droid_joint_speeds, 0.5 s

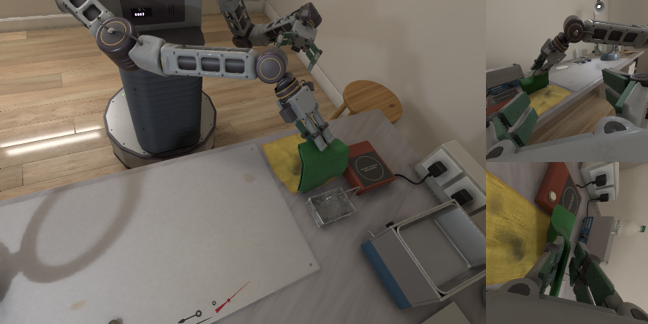R joints 84 -15 -66 44 -135 53 -44, 776 279 136, 68 45 -58, 63 4 77, 20. L joints -13 26 42 134 -82 66 -30, 470 360 153, 76 -65 -7, -63 -76 15, 112. Torso joints 97. Camera 1093 -167 691, -46 33 -82, 38 91 15

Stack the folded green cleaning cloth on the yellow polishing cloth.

[-0.19, 0.26, -0.15, 0.65, -0.22, 0.18, 0.40, 1.00, 0.00, 0.00, 0.00, 0.00, 0.00, 0.00, 0.00, 0.00, 0.000]
